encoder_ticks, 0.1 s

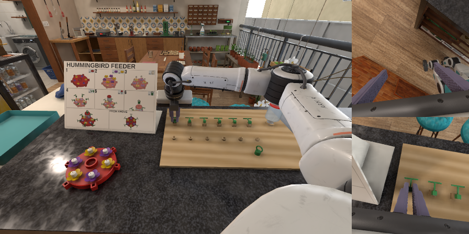R joints 95 58 -96 91 -109 82 -105, 571 -417 45, 30 -26 -92, -66 -76 0, 11. L joints 0 128 18 97 131 -100 17, 352 408 278, 0 0 -100, 0 -100 0, 128. Torso joints 370. Base. Head -40 34. Camera 138 -57 437, 63 -53 -56, -65 -76 0
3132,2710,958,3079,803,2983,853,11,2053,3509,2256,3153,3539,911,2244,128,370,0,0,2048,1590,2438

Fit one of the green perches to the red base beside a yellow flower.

3147,2710,967,3080,812,3003,847,0,2054,3508,2256,3153,3539,911,2244,128,370,0,0,2048,1591,2438
